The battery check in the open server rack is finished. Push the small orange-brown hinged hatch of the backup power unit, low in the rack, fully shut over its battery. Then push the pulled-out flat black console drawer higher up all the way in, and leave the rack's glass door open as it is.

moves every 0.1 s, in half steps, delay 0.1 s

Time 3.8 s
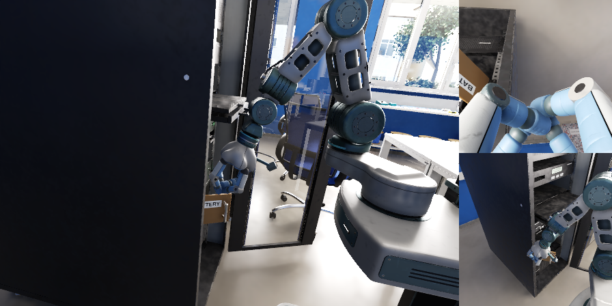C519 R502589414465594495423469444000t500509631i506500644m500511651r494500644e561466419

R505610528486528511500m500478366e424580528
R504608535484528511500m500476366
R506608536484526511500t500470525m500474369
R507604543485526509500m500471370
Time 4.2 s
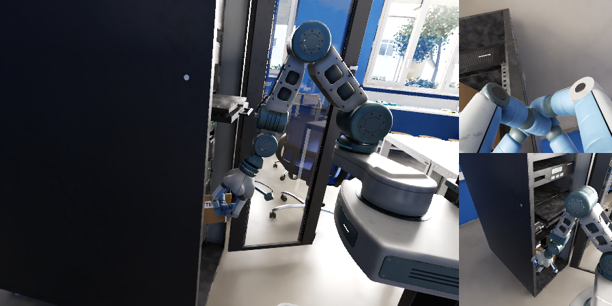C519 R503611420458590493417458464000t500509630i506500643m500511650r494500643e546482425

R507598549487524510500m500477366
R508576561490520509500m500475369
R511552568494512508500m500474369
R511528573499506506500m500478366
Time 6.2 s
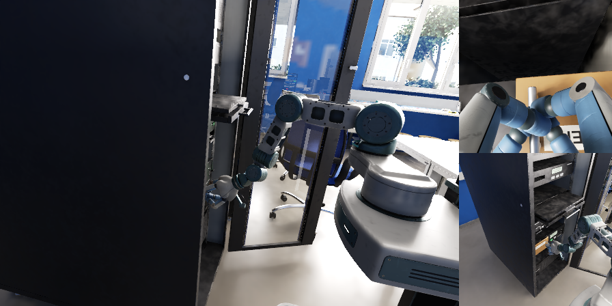C519 R486635486426563524435442451000t500509630i506500643m500511649r494500642e556526462

Rm500474370
hold
R493498506
R489498506
R486496507m500473371r520500373
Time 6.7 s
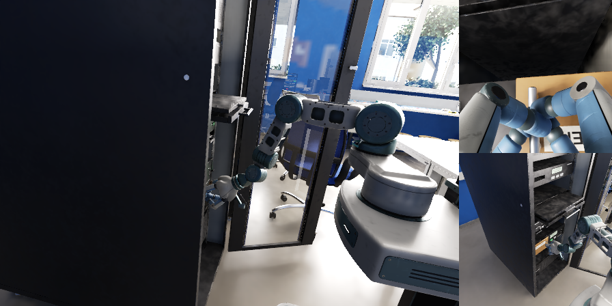C519 R486635486426563524435442451000t500509629i506500641m500511648r494500641e556527462

R483496508
R482496507
R482496507r517500373
R476496509
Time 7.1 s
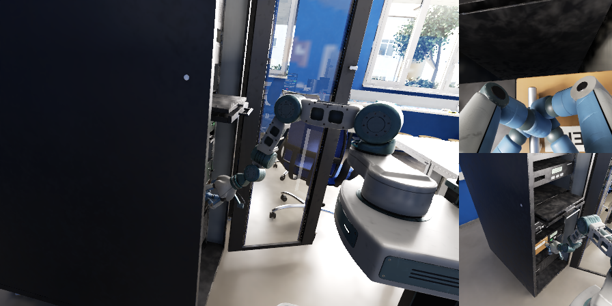C519 R485635487426563524435442451000t500509628i506500641m500511648r494500641e555527461

R472496509
R469496510r515500371
R498502499500500500500i482500376r514500372
Ri483500376m500474372r520500375
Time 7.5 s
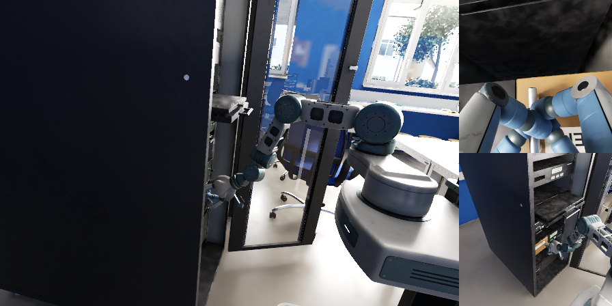C519 R484635487426563524435442452000t500509627i505500639m500511646r494500639e555527461

Rr518500375
Ri477500380r517500375
R497500501i480500379r515500372
Rr514500372
R500496500i481500379r520500375
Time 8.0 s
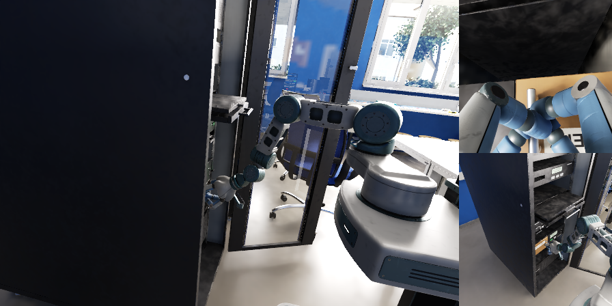C519 R484636487426563524435442452000t500509626i505500639m500511646r494500639e555527461

R514478498i482500376r518500375
R534456498500498500500i483500376r517500375
R554434496501496503500i477500380r515500372
R563420495502496505500i478500380r514500372
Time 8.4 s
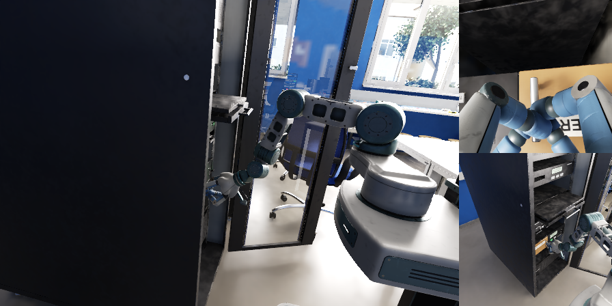C519 R489629486426563524435442451000t500509627i505500639m500511646r494500639e557523462

R567414497502496505500i480500379r520500375
R566412499502494505500i481500379r518500375
R565410501502494505500i482500376r517500375
R565408501502494505500i483500376r515500372
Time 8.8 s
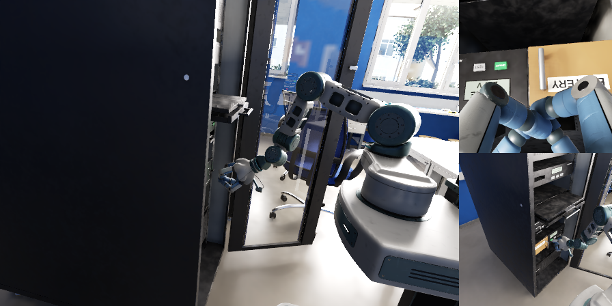C519 R505609486423559523439441447000t500509627i505500639m500511646r494500639e576503463

R565408502504494506500r514500372
R564408504503494508500i477500380r520500375
R562408504501492507500i480500380r517500375
R559406505502492505500i480500379
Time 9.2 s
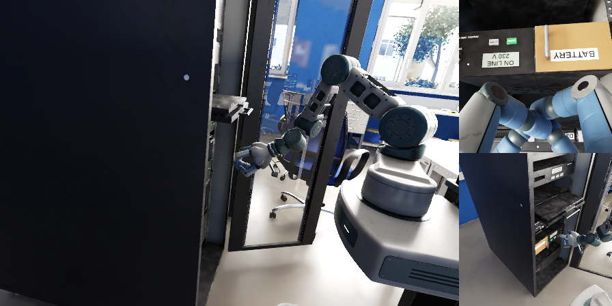C519 R516592487420555522443440444000t500509627i505500639m500511646r494500639e589493461

R557404506504494506500i481500379r515500372e588444460
R554402507503494508500i482500376r514500372
R551400508501494507500i483500376r520500375
R543400511502496505500i477500380r517500375
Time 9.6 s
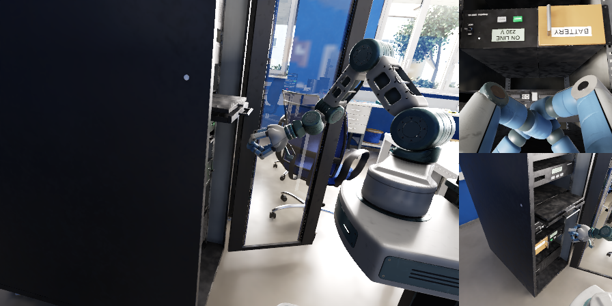C519 R529569488416551520449439440000t500509627i505500639m500511646r494500639e611478451

R530402511503496503500i478500380
R515408511i480500379m500474372r515500372
R491428516501498503500i481500379r520500375
R469450515i482500376
